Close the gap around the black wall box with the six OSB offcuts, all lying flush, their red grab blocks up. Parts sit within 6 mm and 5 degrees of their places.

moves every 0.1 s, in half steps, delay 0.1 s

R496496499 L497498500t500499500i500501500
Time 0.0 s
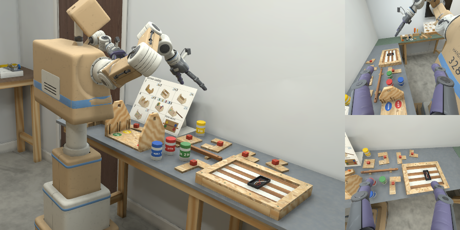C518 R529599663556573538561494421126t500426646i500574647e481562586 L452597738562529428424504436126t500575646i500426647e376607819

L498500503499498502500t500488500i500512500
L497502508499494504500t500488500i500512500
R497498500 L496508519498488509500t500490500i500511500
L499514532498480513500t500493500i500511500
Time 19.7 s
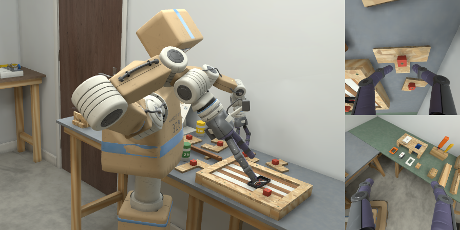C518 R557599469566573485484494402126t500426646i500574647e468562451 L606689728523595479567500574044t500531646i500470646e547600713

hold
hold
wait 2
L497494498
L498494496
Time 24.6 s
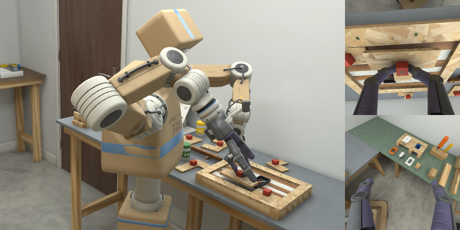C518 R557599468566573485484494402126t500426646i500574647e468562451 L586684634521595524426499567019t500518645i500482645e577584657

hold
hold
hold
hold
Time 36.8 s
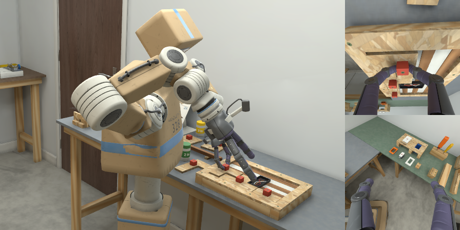C518 R557599468566573485484494402126t500426646i500574647e468562451 L573689658531591471566501575019t500519645i500483646e532596722

L497504498t500487495i500520492
Lt500488496i500518493
Lt500489496i500516494
Lt500490496
Lt500492497i500511496
L497498500t500497499i500504499
L497494500t500501500i500499500
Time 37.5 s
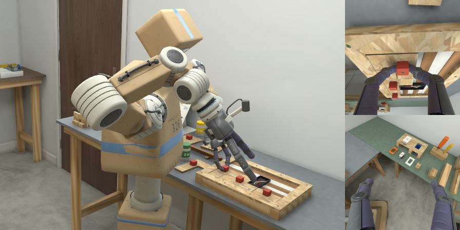C518 R557599468566573485484494402126t500426646i500574647e468562451 L572690658531591471566501575021t500520645i500482646e532596722

L497488500t500503500i500497500
L500476500t500505500i500496500
L502454504t500510500i500489500
L506438512502500501500t500507500i500491500
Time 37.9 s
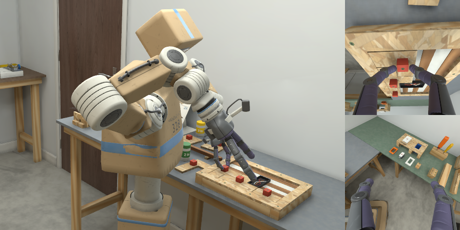C518 R557599468566573485484494402126t500426646i500574647e468562451 L572687658531591471566501575029t500524645i500478646e531596722

L518448543506500502500
L534466575512502504500
L541480592515502503500
L541486597518502503500
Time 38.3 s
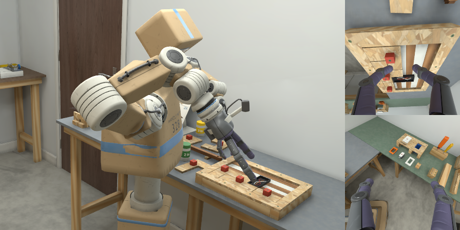C518 R556599468566573485484494402126t500426646i500574647e468562451 L578677669529593476567498574043t500530645i500471646e525593725

L537492599522502501500
L537494599526502499500t500500501
L534496599527500497500
L530496601530500497500
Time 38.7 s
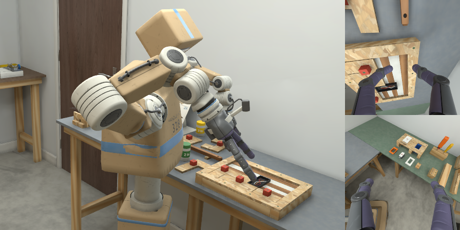C518 R557599468566573485484494402126t500426646i500574647e468562451 L586676690528595490568487572043t500530646i500470646e523592725

L524498602531500495500
L518498600532500496500
L510498604532498501500
L505498605528498506500
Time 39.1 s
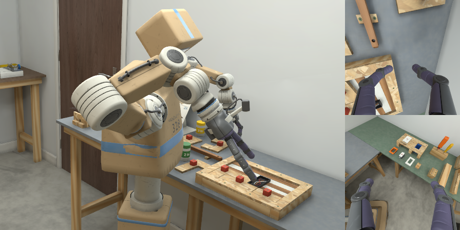C518 R557599468566573485484494402126t500426646i500574647e468562451 L591676712530595510568472568043t500530646i500470646e523592725

L495498605522498514500
L484498603516498522500
L471498593509498529500
L461498583502498534500
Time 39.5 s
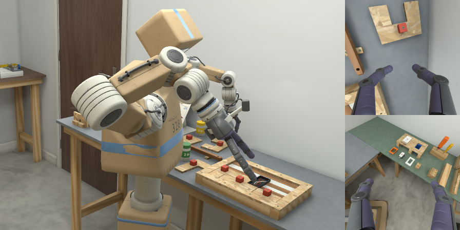C518 R557599468566573485484494402126t500426646i500574647e468562451 L589676735518596522571472565043t500530646i500470646e526592724

L448498574498500536500
L439500559498502536500e543492482
L427508548501502533500e529496487
L424518539504502528500
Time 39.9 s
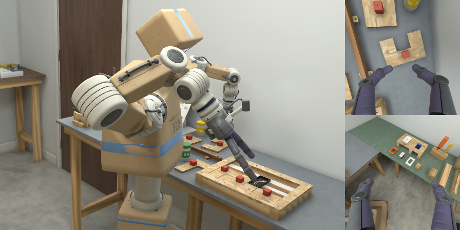C518 R557599469566573485484494402126t500426646i500574647e468562451 L577677749493598521576492565043t500530646i500470646e534591721

L434528526505502521500
L452530515503502512500
L472526504504502505500
L486518502
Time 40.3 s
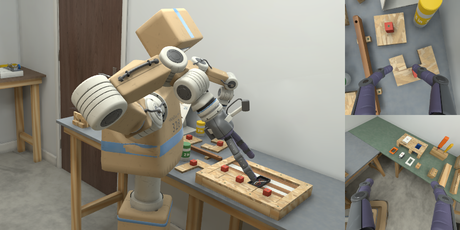C518 R557599469566573485484494402126t500426646i500574647e468562451 L565683754481595523577500564043t500530646i500470646e535593721

L496506499
hold
hold
L498498499
B499501501
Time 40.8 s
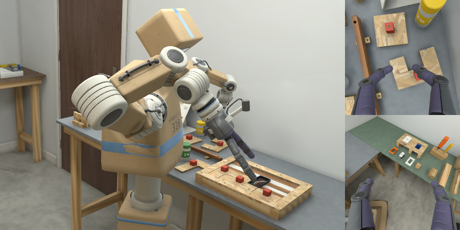C518 R557599469566573485484494402126t500426646i500574647e468562451 L564685755481595524577500563043t500530646i500470646e534593721

B493505507
B483512518
B476518526
B475519526
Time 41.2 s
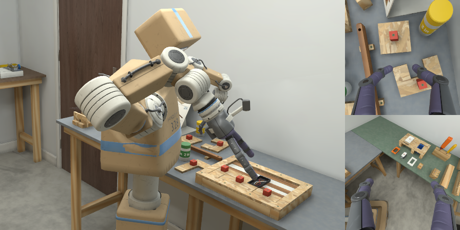C518 R557599474567573487487494401126t500426646i500574647e468562453 L554685760480595523575500566043t500530646i500470646e528593725

B482513518
hold
L508492489
hold
